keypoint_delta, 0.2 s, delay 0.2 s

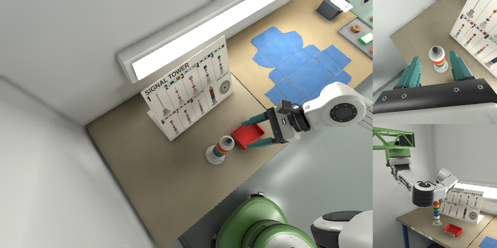R 204 535 157, -70 71 -9, -13 0 99, 60. Base. Camera 860, 2 94 33, 100 -2 0

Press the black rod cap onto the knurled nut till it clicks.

R518484503501500499501500499
